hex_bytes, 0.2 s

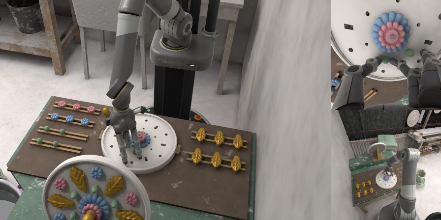R -124 1135 957, 0 100 0, 43 0 -90, 20, tips 0 -23 176, 30 98 176, 0 20 178, -30 98 175. Camera 1959, 3 70 71, 100 -4 0

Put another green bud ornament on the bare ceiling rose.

7FC7FB76A800800800CED8007E48008008D07788008168008008CA77E
